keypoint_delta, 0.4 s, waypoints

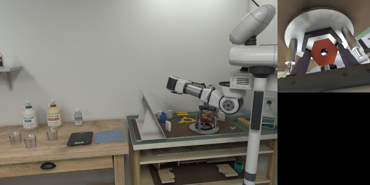R 462 516 1465, -23 88 -42, 82 -6 -57, 69. Base. Camera 1416, -1 21 98, 100 3 0

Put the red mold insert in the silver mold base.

R468472482577533539526501510 B500500500
